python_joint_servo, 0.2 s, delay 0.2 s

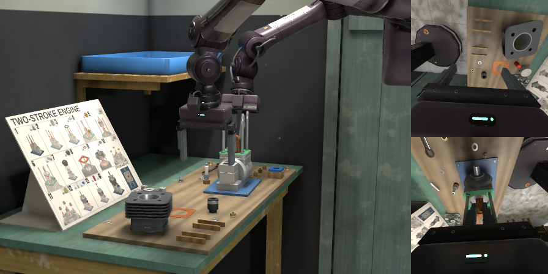R joints 99 39 -126 77 -47 30 -139, 564 -211 162, -2 36 -93, -100 -5 0, 13. L joints 105 42 -124 96 -60 12 52, 504 215 183, 0 -10 -99, 100 -2 0, 106. Torso joints 812. Base. Camera 28 1515 475, 34 -92 -17, -94 -35 0
right.servo_j([1.723, 0.688, -2.196, 1.346, -0.828, 0.515, -2.421])
right.gripper.move(0.013)
left.servo_j([1.836, 0.742, -2.169, 1.677, -1.052, 0.213, 0.908])
left.gripper.move(0.106)
torso.move(0.812)
base.move(0.000, 0.000, 0.000)

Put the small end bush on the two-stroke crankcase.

right.servo_j([1.720, 0.681, -2.191, 1.350, -0.827, 0.509, -2.411])
left.servo_j([1.836, 0.743, -2.169, 1.677, -1.051, 0.213, 0.908])
